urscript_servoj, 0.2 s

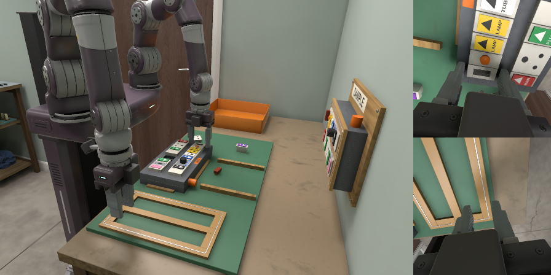R joints 32 19 31 121 1 10 -32, 294 -332 84, 0 1 -100, 0 -100 -1, 33. L joints -18 11 48 108 -1 13 -71, 326 100 70, 0 0 -100, -100 -1 0, 55. Torso joints 718. Base. Camera 630 -747 481, -28 87 -40, 95 32 3
servoj([0.5502, 0.3242, 0.5378, 2.1078, 0.0192, 0.1760, -0.5646]) # right
rq_move(166) # right
servoj([-0.3217, 0.1935, 0.8314, 1.8862, -0.0101, 0.2323, -1.2337]) # left
rq_move(106) # left
set_torso([0.718])
set_base([0.000, 0.000, 0.0000])

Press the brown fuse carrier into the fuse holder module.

servoj([-0.3220, 0.1632, 0.8099, 1.9027, -0.0049, 0.2680, -1.2384]) # left
set_base([0.000, 0.000, 0.0001])
